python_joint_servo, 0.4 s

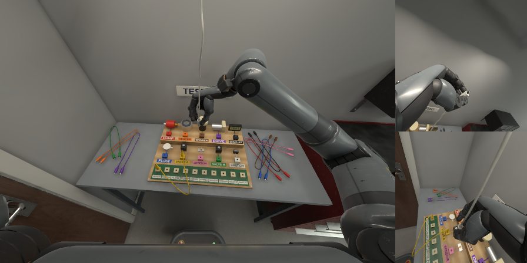R joints 49 48 -31 126 81 -80 35, 469 -4 319, -28 20 -94, 68 73 -5, 20, tips 17 30 124, 25 66 125, 6 65 125, -13 40 67. L joints 111 64 -38 99 94 -69 110, 476 -11 829, 9 -93 -34, -100 -10 0, 7, tips 16 -34 124, 24 -58 124, 6 -58 124, -14 -43 56. Torso joints 749. Base. Head 0 49. Camera 128 0 641, 66 0 -75, 0 -100 0
right.servo_j([0.859, 0.843, -0.544, 2.200, 1.413, -1.397, 0.605])
right.gripper.move(0.020)
right.move_thumb(0.017, 0.030, 0.124)
right.move_index(0.025, 0.066, 0.125)
right.move_middle(0.006, 0.065, 0.125)
right.move_ring(-0.013, 0.040, 0.067)
left.servo_j([1.931, 1.119, -0.659, 1.727, 1.645, -1.199, 1.922])
left.gripper.move(0.007)
left.move_thumb(0.016, -0.034, 0.124)
left.move_index(0.024, -0.058, 0.124)
left.move_middle(0.006, -0.058, 0.124)
left.move_ring(-0.014, -0.043, 0.056)
torso.move(0.749)
base.move(0.000, 0.000, 0.000)
head.move(0.000, 0.849)

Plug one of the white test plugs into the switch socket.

right.servo_j([0.865, 0.837, -0.548, 2.189, 1.412, -1.397, 0.602])
right.gripper.move(0.005)
right.move_thumb(0.017, 0.038, 0.124)
right.move_index(0.024, 0.058, 0.125)
right.move_middle(0.006, 0.057, 0.125)
left.gripper.move(0.000)
left.move_thumb(0.018, -0.047, 0.119)
left.move_index(0.024, -0.052, 0.123)
left.move_middle(0.006, -0.051, 0.122)
